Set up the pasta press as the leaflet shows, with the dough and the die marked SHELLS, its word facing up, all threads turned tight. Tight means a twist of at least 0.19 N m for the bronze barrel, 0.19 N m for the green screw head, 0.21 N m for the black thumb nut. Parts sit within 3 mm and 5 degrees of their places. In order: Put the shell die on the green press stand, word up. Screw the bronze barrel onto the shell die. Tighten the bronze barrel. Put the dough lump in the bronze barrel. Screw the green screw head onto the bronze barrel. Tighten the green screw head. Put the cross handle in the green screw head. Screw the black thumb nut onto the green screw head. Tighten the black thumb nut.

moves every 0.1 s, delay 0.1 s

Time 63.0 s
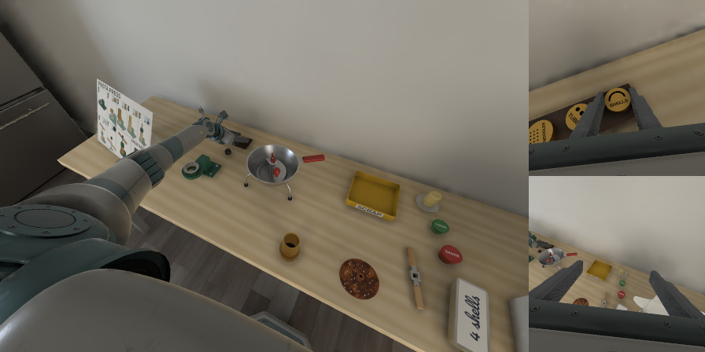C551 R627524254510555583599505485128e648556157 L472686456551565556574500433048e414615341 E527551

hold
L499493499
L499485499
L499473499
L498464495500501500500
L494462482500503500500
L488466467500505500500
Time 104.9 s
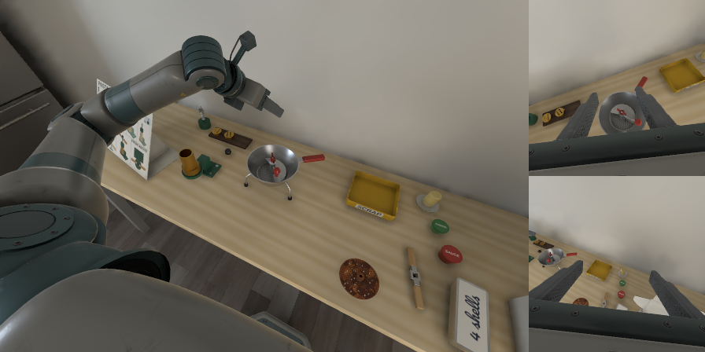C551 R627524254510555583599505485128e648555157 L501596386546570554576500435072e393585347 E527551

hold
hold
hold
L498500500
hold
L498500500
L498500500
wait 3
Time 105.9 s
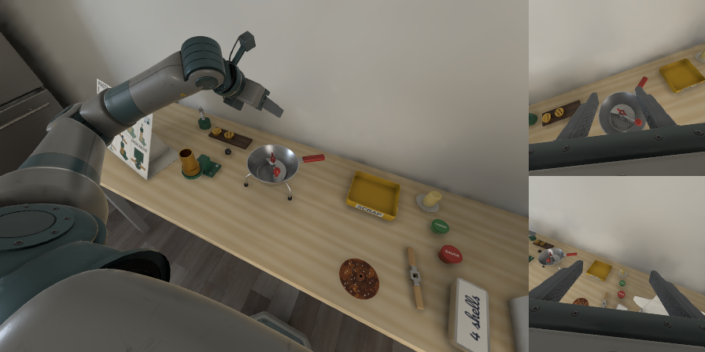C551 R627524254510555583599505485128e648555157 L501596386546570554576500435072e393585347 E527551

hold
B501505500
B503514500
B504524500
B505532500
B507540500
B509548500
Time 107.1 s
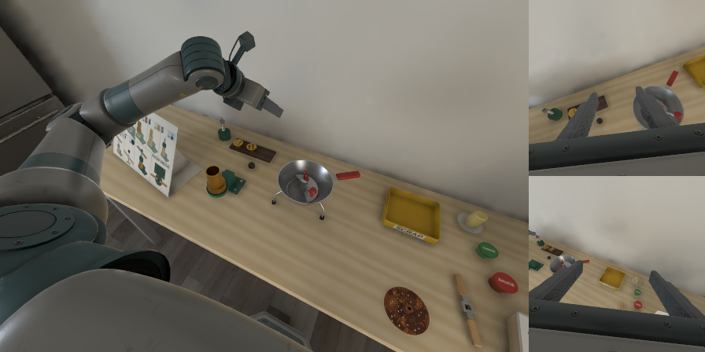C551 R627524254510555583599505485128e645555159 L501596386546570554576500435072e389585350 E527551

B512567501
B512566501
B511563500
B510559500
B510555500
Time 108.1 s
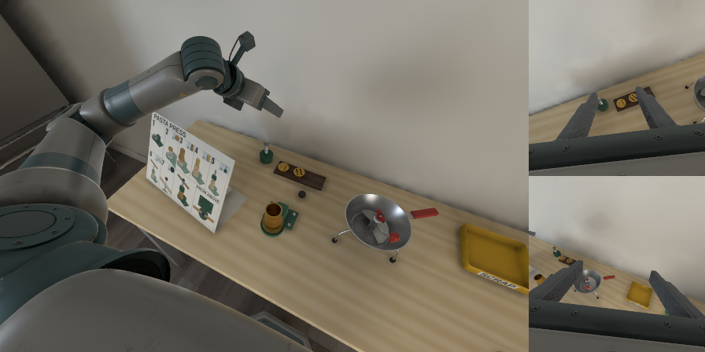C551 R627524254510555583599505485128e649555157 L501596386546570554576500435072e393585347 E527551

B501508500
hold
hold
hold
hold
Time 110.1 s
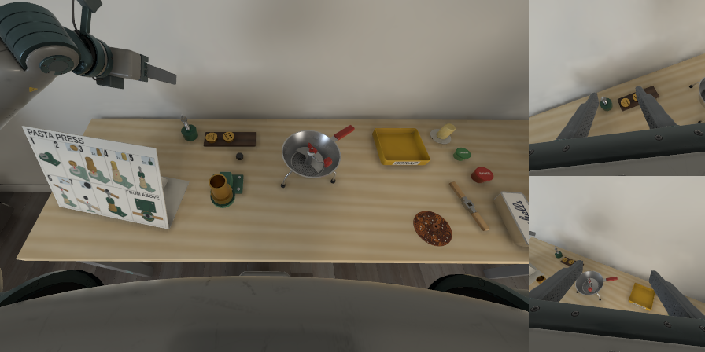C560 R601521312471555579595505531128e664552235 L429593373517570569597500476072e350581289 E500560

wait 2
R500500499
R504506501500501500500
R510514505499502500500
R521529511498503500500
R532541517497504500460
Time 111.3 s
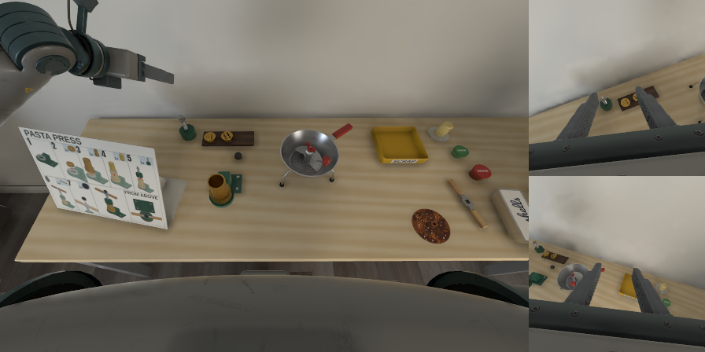C560 R622549325479560578598507521060e660578231 L429593373517570569597500477072e350581289 E500560

R542558533496509499500
R542558534496510498500
R542558536497511498500
R541557537497512498500
R540557538497512499500
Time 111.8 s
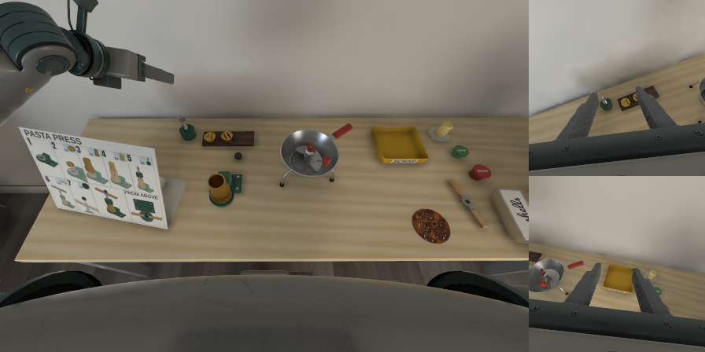C560 R640574340491564576600507506060e657587227 L429593373517570569597500477072e350581289 E500560

R539556539497512499500e501498501
R539555540498512498500e503493505
R538555541498513498500
R537555542499513498500
R535553543499513498500
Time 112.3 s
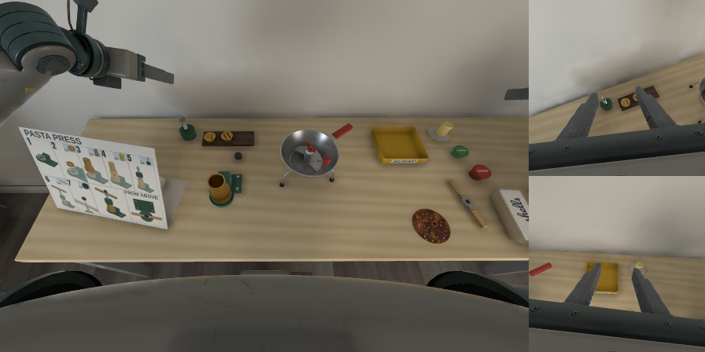C560 R656598358505568573599505489060e658585230 L429593373517570569597500477072e350581289 E500560

R533552543499513498500
R532549541500512498500e502490533
R530546538500511498500e495508536
R529546538501511498500
R528549542501512498500
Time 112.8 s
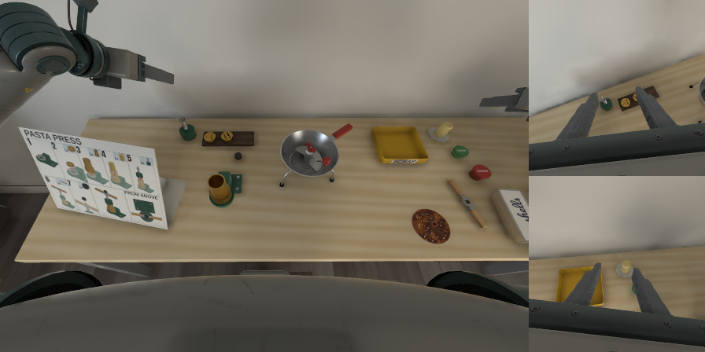C560 R670621375518569570596503472060e658585243 L429593373517570569597500477072e350581289 E500560

R526553545501512498500
R524555547502511497500
R522556545502511497500
R521557542502510497500
R518553536502509498500
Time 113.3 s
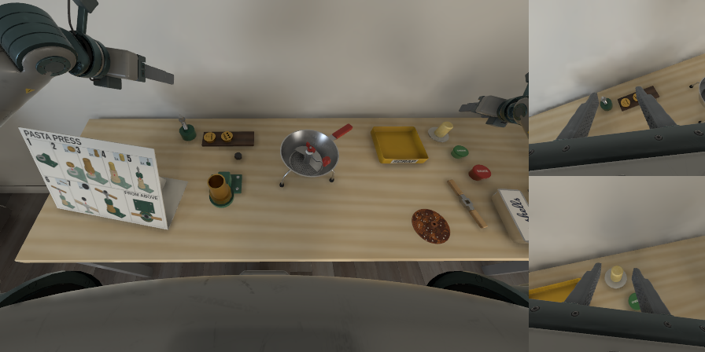C560 R680646394531567567591501458060e644604264 L429593373517570569597500477072e350581288 E500560

R515547528502508498500
R511536520
R508525513501504499500
R506514507501503499500
hold
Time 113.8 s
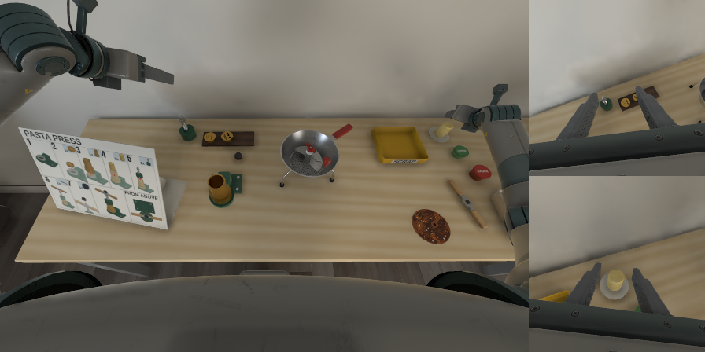C560 R685661402537566566587500451060e634610277 L429593372517570569597500477072e350581288 E500560

hold
hold
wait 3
R500497498
hold
hold
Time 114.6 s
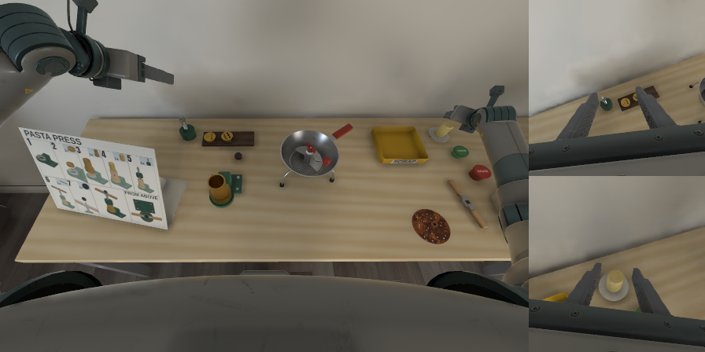C560 R686662403538566565587500450060e634610277 L429593372517570569597500477072e350581288 E500560

R499498499
R499498499
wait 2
R500503500500500500497
R502508501500500500496
R503516504
R504521506500500500497
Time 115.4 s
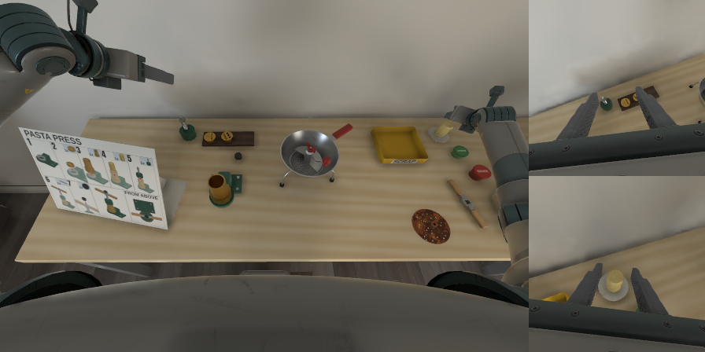C560 R686664403538566565587500450056e633610279 L429593372517570569597500477072e350581288 E500560

R504522507
R504519507
R502514505
R502508502
R501503500
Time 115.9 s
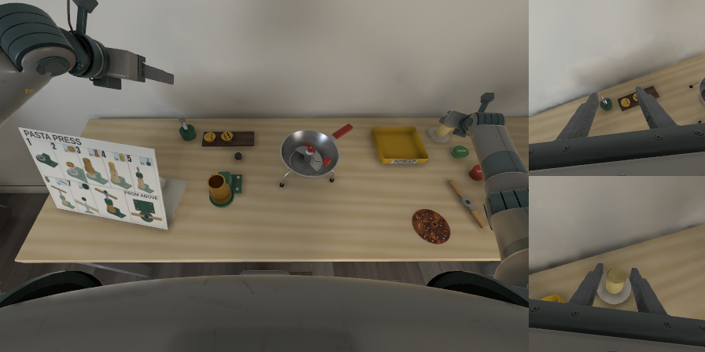C560 R688672406537566565587500450053e629610286 L429593372517570569597500477072e350581288 E500560

hold
hold
R499499499500500500497
R499499499500500500496
hold
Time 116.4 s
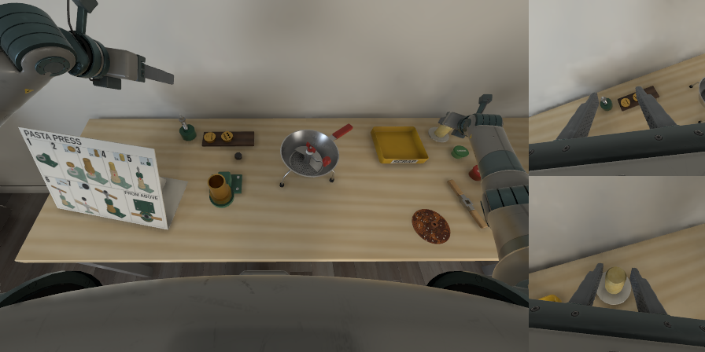C560 R688673406538566565587500450049e628610286 L429593372517570569597500477072e350581288 E500560

R499498499500500500497
hold
R499498499500500500497
hold
R499498498500500500497
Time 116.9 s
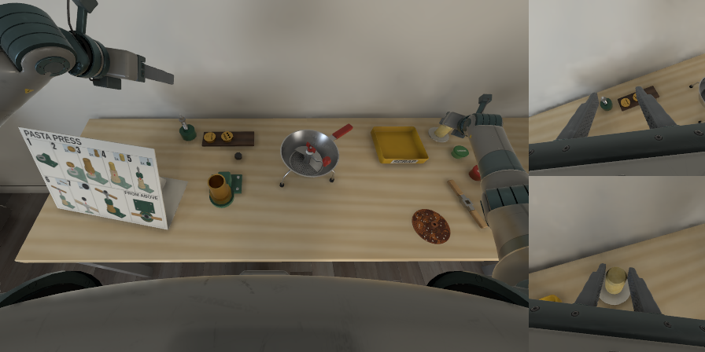C560 R688673406537566565587500450043e628610286 L429593372517570569597500477072e350581288 E500560

hold
hold
hold
R500498499501500500497
R500498499501500500496
R499499499500500500509
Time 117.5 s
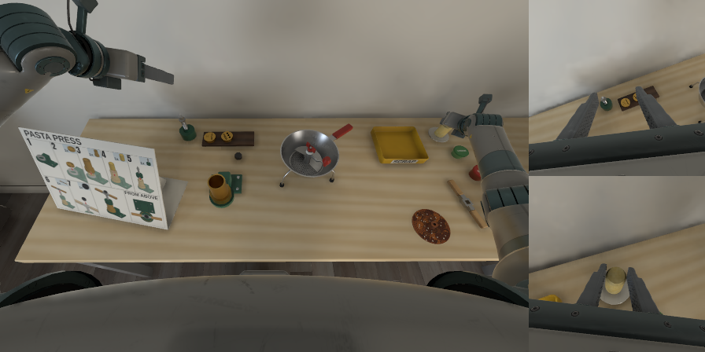C560 R688673406537566565587500450039e628610286 L429593372517570569597500477072e350581288 E500560

R499499499500500499497
hold
R499499499500500500496
R499499499500500500509
R499499499500500500497
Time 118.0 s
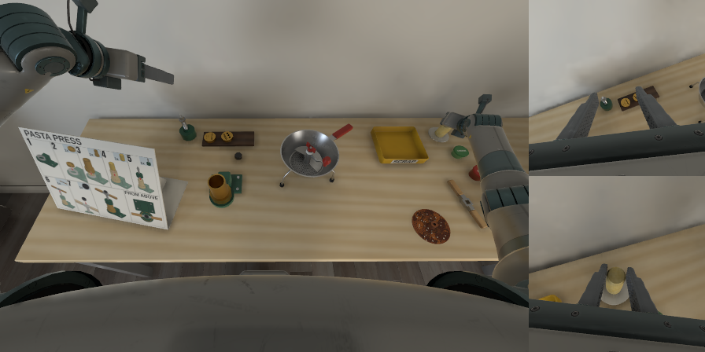C560 R688673406538566565587500450036e628610286 L429593372517570569597500477072e350581288 E500560

R499499499500500500496
R499498499500500500509
R499498499500500500497
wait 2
R500498498500500500496
R500495498500500500509
R500490498
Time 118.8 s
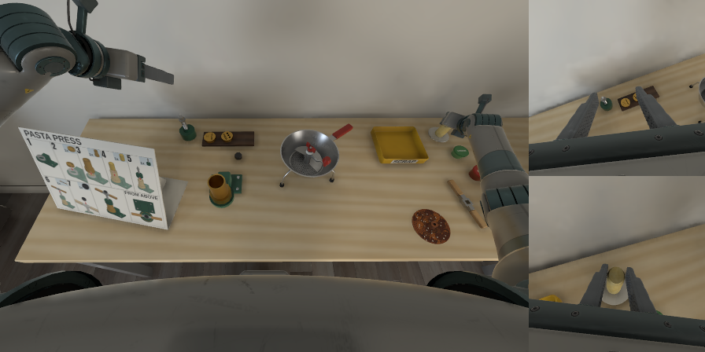C560 R688673406538566565587500450034e628610286 L429593372517570569597500477072e350581288 E500560

R498481499501500500497
R497472499501499500509
R487464499500496500500
R470459498500493500500
R451459497500489500500
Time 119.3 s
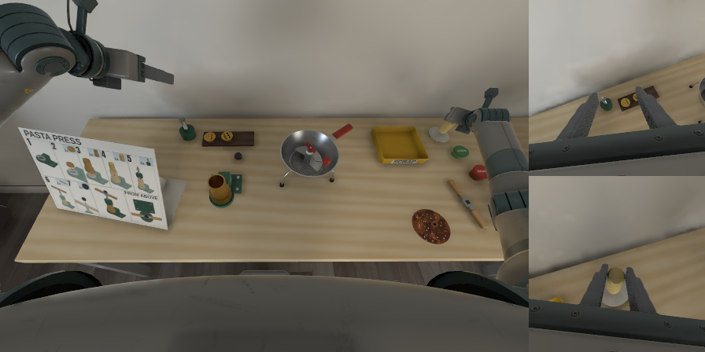C560 R686664406536566566588500452034e633609281 L429593372517570569597500477072e350581288 E500560

R436461495500486500500
R428465492500484500500
R423468490500483501500
R421471488500482501500
R420473487500481501500
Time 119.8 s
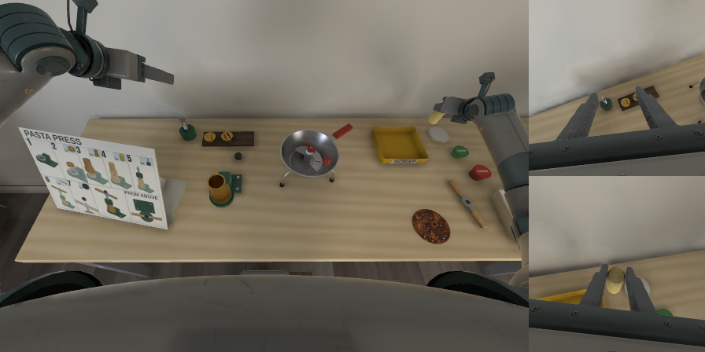C560 R659649404523566572596499470035e639609270 L429593372517570569597500477072e350581288 E500560

R420475486500481500500
R420476484500480500500
R419478482500480501500
R419479480500479501500
R419480479500479501500
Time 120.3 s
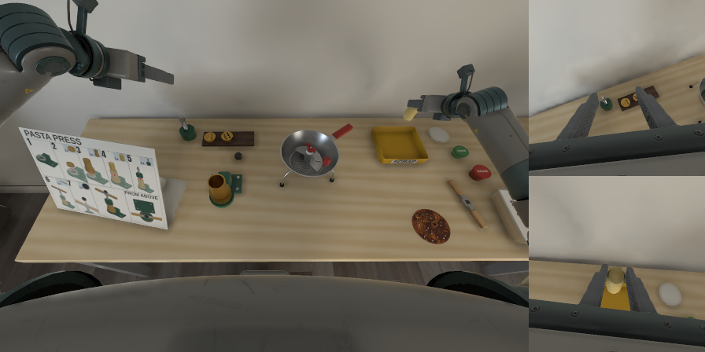C560 R626639398502566575600500497035e642607265 L429593372517570569597500477072e350581288 E500560

R419481478500479500500
R419482477500479500500
R419483476500478501500
R420484474500478501500
R420485473500478501500
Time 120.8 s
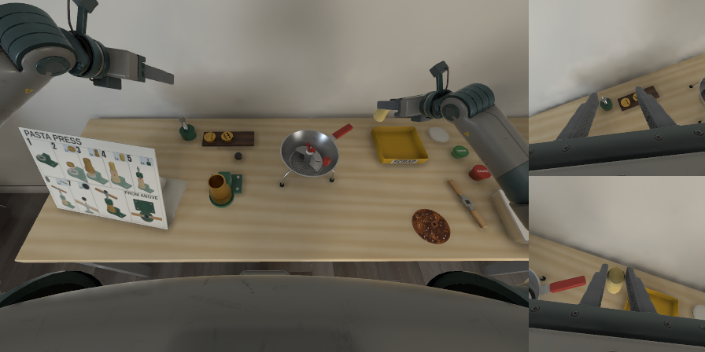C560 R592632389480566572596499527035e641607266 L429593373517570569597500477072e350581288 E500560

R420486472500479501500
R420486471500479501500
R421487470500480500500
R422488468500480500500
R423489467501480501500
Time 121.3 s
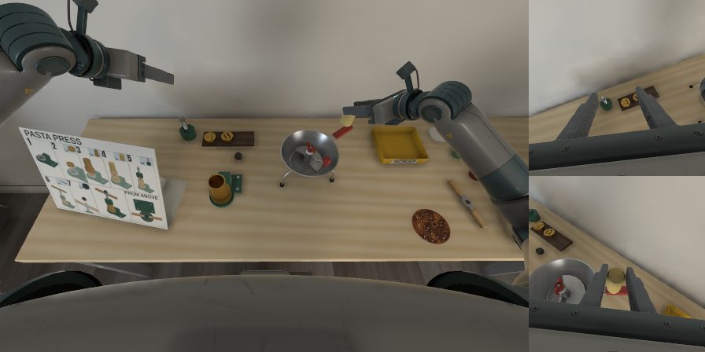C560 R562627379461566564586500552035e637610272 L429593373517570569597500477072e350581289 E500560

R424490466500480501500
R424491465500481501500
R425491465500482500500
R425492463500482500500
R426493463500483500500
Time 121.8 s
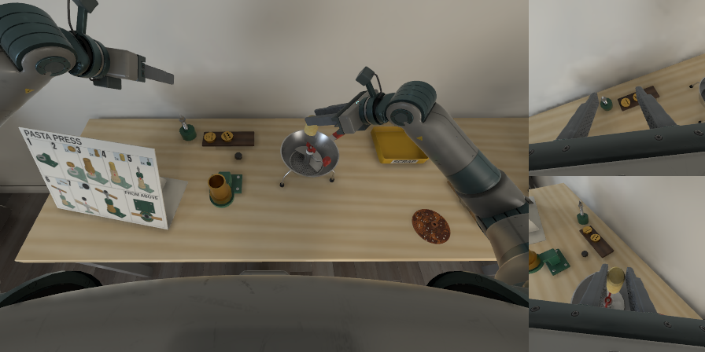C560 R527623364444566550566500575035e624616285 L429593372517570569597500477072e350581288 E500560

R426494462500483501500
R427496461500484501500e456512530
R428497460500485500500
R429498459500486500500
R430499458500486500500
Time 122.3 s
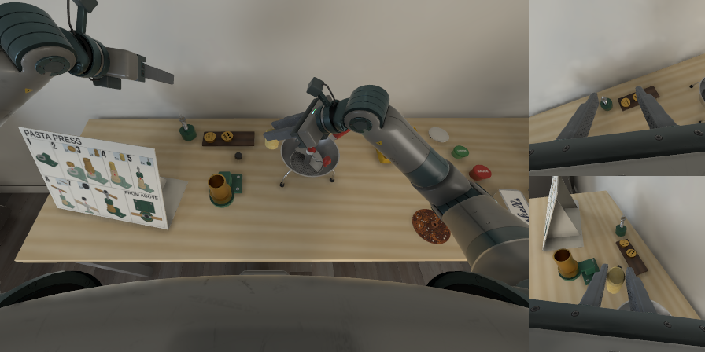C560 R495621348434566536547500588035e605622297 L429593372517570569597500477072e351581289 E500560

R431502458500487500500
R434504459500488501500
R438507460500489501500
R449511466500491501500
R464516474500493500500
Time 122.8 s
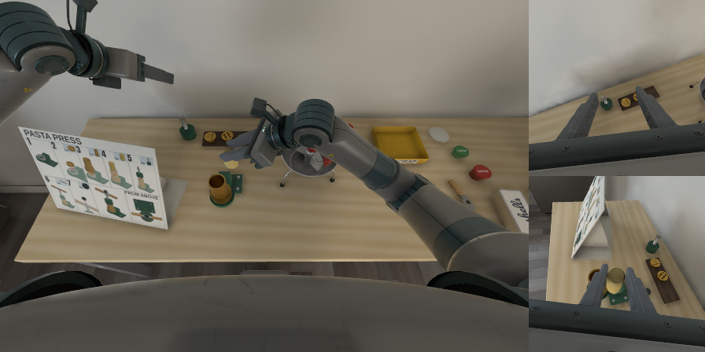C560 R467623332428566523531500595035e582628303 L429593372517570569597500477072e351581289 E500560

R479518484
R491517491
R498513496500499501500
R501510498
hold
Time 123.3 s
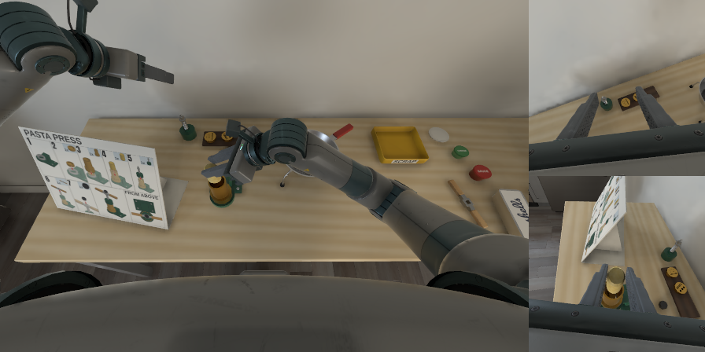C560 R459631327427566519526500597035e579632299 L429593372517570569597500477072e351581289 E500560

R501502499
R501500499
hold
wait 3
R502499499
hold
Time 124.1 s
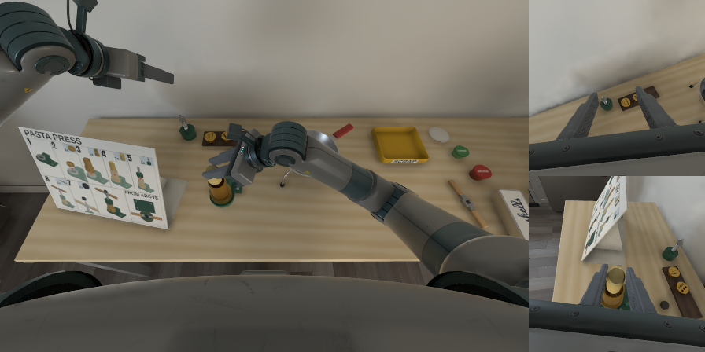C560 R460632327427565519526500597035e580632299 L429593372517570569597500477072e351581289 E500560

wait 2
R502501499
R502504499
R502509499
R501513499
R501516499
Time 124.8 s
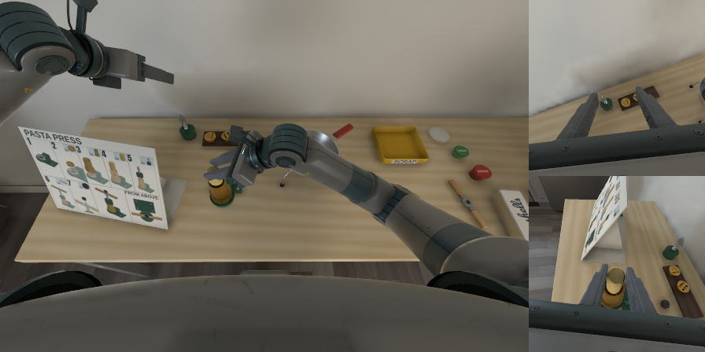C560 R460634327427565519526500597035e580632298 L429593372517570569597500477072e351581289 E500560

R501518499
R501518499
R501519499
R501517499
R502515499
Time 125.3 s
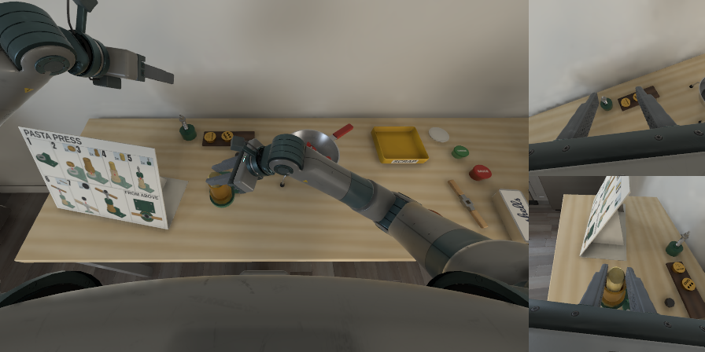C560 R460643327427565519526500597035e583636293 L429593372517570569597500477072e351581289 E500560

R502511498
R501506498
R501503499
hold
hold
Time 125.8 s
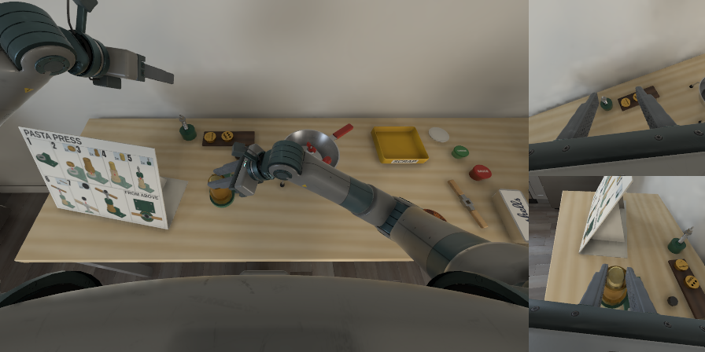C560 R460646327427565519526500597035e583637291 L429593372517570569597500477072e351581289 E500560

hold
R501498499500500500524
hold
hold
hold
hold
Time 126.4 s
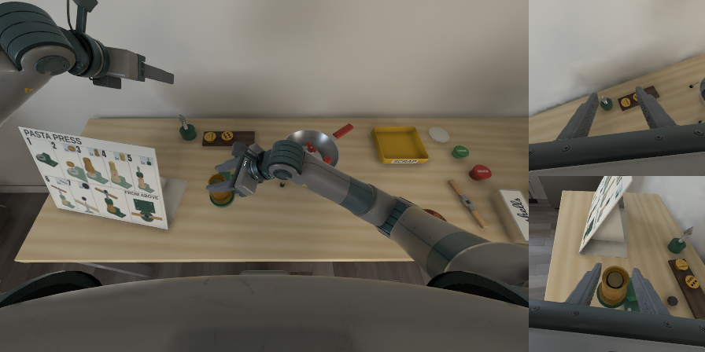C560 R460646327427565519526500597059e583637291 L429593372517570569597500477072e351581289 E500560

hold
R503494498 L500505502499504504500
R508487498 L499513507498509509524
R519476502499504498500 L496527516496518518500
R532468508498509497500 L494539523495526525500
R548468519497515496500 L492545527493534530500
R561472529497520495500 L491547527492539532500
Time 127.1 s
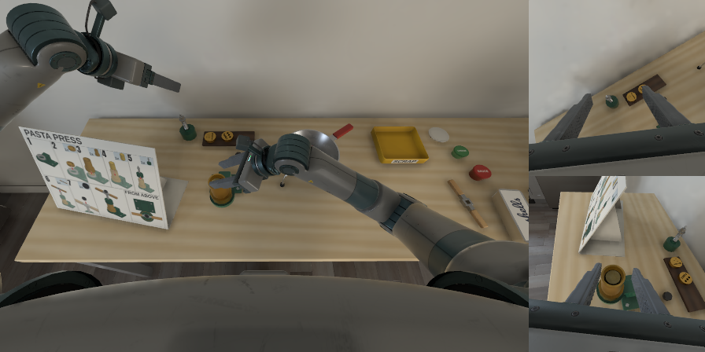C560 R467638328430567523532501595059e587633294 L427603379515577562588518455096e353581292 E500560

R569478537497524495500 L491545526491542531500
R572482541498526495500 L491543524490544530500
R573486543499527496500 L492541522490545528500
R573488544500528497500 L492540521490546526500
R572490544501527499500 L492539520489548523500
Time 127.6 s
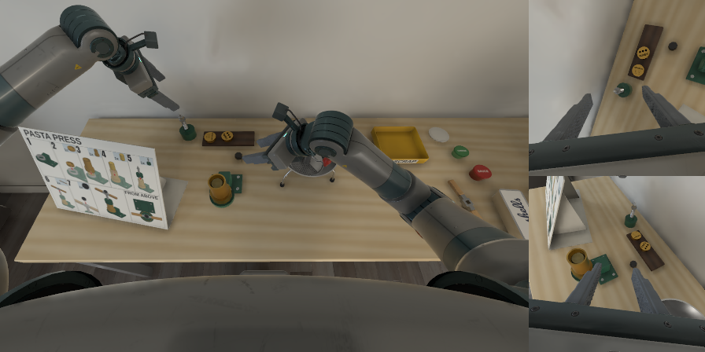C560 R492630343444572540559501581059e598628294 L424620389511589543538536415096e358579300 E500560

R569491543502526500500 L492537520489549521500
R562493538502521501500 L491537520488550519500
R551495531502517501500 L491537520488550516500
R537496523502512500500 L491537520487549514500
R525497515502508500500 L491536519487547511500
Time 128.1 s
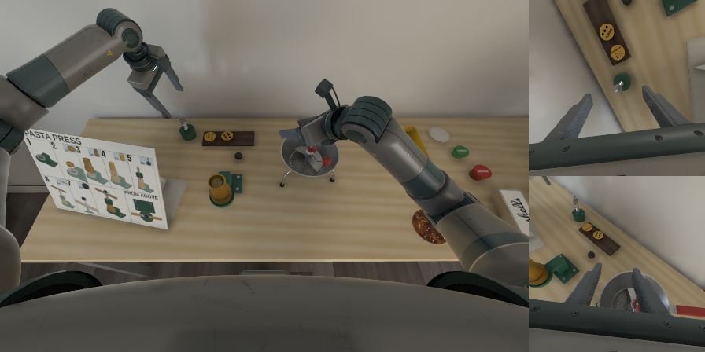C560 R521627361462571559584501554059e611624289 L419639399506598518456518412096e373577315 E500560

R513497507 L493534516489542508500
R506498502 L494528512491535505500
R502499499500501500500 L496521507494525504500
R500499499 L497514503496516503500
L499507501498509502500
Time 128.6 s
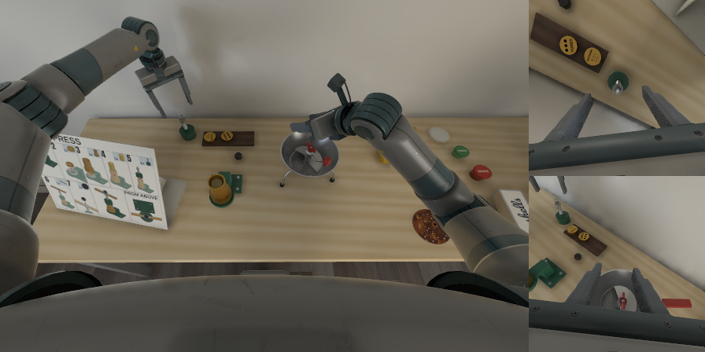C560 R526626364465571561587500550059e612624288 L417652404501600501416501445096e387578324 E500560

hold
L500500499500501500500
hold
hold
hold
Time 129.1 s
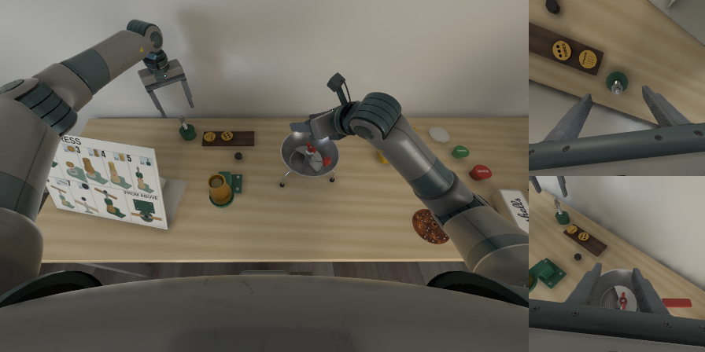C560 R526626364465571561587500550059e612624288 L416653405500600499414500450096e388578325 E500560

hold
hold
R499499498 L501498499
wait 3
L500505499
L500513499
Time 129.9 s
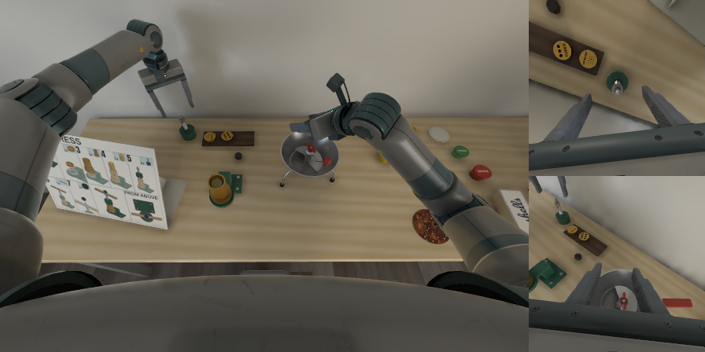C560 R525626364465571561587500550059e612624288 L416654405500600500414500450096e388578325 E500560

L499527499
L499537499
L499545499
L500547499
L500547499
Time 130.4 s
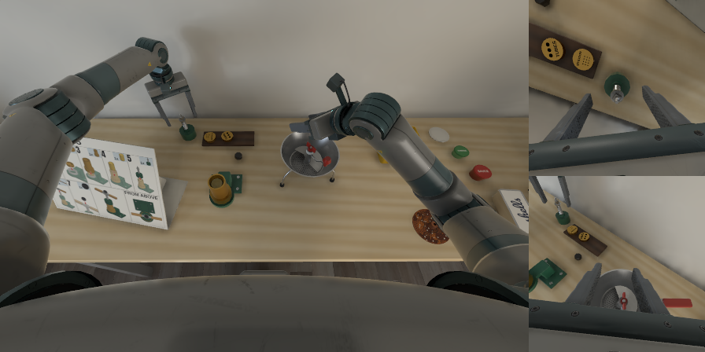C560 R525626364465571561587500550059e612624288 L416667405500600499414500450096e391583325 E500560

L500544499
L500538498
L500531499
L500522498
L500514498
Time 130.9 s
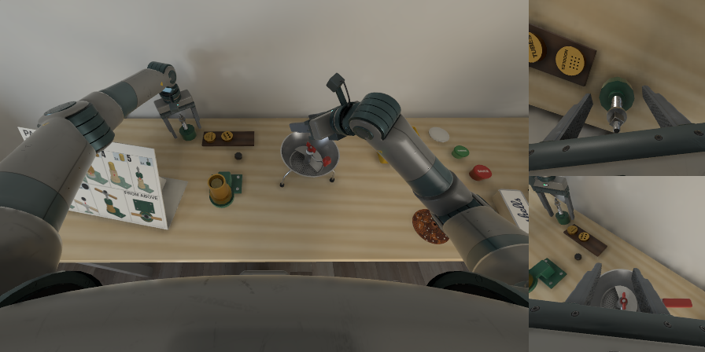C560 R525626364465571561587500550059e612624288 L416685405500600499414500450096e401592325 E500560

L500506499
L500502499501500500460
L500500499500500500460
L500499498500500500460
L500498498500500500486
